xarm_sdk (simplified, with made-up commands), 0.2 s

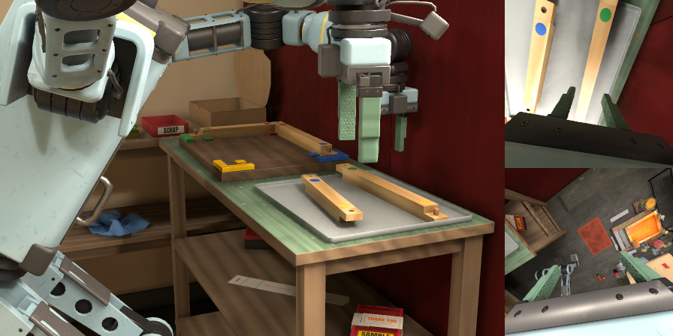R 436 -419 258, 0 0 -100, 0 -100 0, 110. L 626 164 114, 0 0 -100, 95 31 0, 49. Base. Camera 271 -1186 428, 5 97 -25, 100 -6 -2
right.set_servo_cartesian([435.8, -418.7, 258.1, -180.0, -0.1, 0.0])
right.set_gripper_position(850)
left.set_servo_cartesian([625.5, 164.0, 113.9, -179.9, -0.1, 107.9])
left.set_gripper_position(381)
base.move(0.0, 0.0, 0.0)

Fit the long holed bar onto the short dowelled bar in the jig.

right.set_servo_cartesian([435.8, -418.6, 258.0, -180.0, -0.1, 0.0])
left.set_servo_cartesian([626.7, 164.8, 88.9, -179.9, -0.1, 107.9])
left.set_gripper_position(380)
base.move(0.0, 0.1, 0.0)
